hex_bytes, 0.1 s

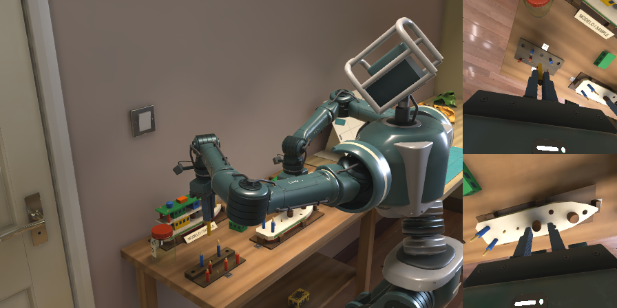R 185 737 1428, -1 100 0, 70 0 72, 31. L -78 642 1191, -1 100 0, 49 1 87, 9. Base. Camera 817, -1 36 93, 100 2 0

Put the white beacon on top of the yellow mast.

8348BC7DA7FE7FE886B6B7A391380280480581FFF8800800800
